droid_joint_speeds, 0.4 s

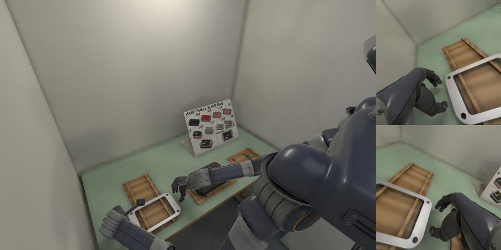R joints -36 46 -44 41 -4 -62 88, 499 214 852, 1 21 -98, 99 -15 -2, 46, tips 15 16 124, 24 77 126, 6 78 126, -10 41 66, -21 39 59. L joints 74 40 -59 60 59 -55 -25, 504 472 851, 0 -21 -98, -99 -11 2, 46, tips 15 -16 124, 24 -77 125, 7 -78 125, -10 -40 66, -21 -39 60. Torso joints 687. Base. Camera 4 522 1623, 69 -49 -53, -57 -82 3

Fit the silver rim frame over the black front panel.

[-0.03, -0.03, -0.01, -0.11, -0.03, 0.12, 0.04, 0.52, 0.000, 0.000, 0.000, 0.000, 0.000, 0.000, 0.000, 0.000, 0.000, 0.000, 0.000, 0.000, 0.000, 0.000, 0.000, 0.03, -0.08, 0.00, -0.02, -0.03, 0.06, -0.05, 0.52, 0.000, 0.000, 0.000, 0.000, 0.000, 0.000, 0.000, 0.000, 0.000, 0.000, 0.000, 0.000, 0.000, 0.000, 0.000, 0.000, 0.000, 0.000, 0.000]
